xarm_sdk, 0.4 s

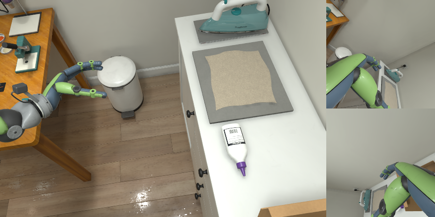R 554 -266 416, 67 72 -16, 65 -68 -34, 118, tips 15 -28 141, 23 110 144, 6 110 144. L 597 311 270, 78 -60 -18, -55 -79 26, 118, tips 15 28 141, 23 -110 144, 6 -110 144. Camera 402 -116 825, 35 35 -87, 61 -79 -8
right.set_servo_cartesian([554.1, -266.1, 415.7, -115.3, -68.1, -19.2])
right.set_gripper_position(850)
right.move_thumb(15.1, -27.7, 140.8)
right.move_index(23.2, 110.1, 143.8)
right.move_middle(6.2, 110.4, 143.8)
left.set_servo_cartesian([596.6, 310.6, 270.3, 125.0, -71.6, 18.8])
left.set_gripper_position(850)
left.move_thumb(15.1, 27.5, 140.9)
left.move_index(23.2, -110.2, 143.8)
left.move_middle(6.1, -110.2, 143.7)

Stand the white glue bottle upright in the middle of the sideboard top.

right.set_servo_cartesian([554.0, -266.4, 415.8, -115.3, -68.1, -19.2])
left.set_servo_cartesian([605.5, 275.8, 260.0, 156.0, -72.3, -16.9])
left.set_gripper_position(778)
left.move_thumb(15.2, 20.8, 142.7)
left.move_index(23.1, -103.2, 143.8)
left.move_middle(6.1, -103.3, 143.7)
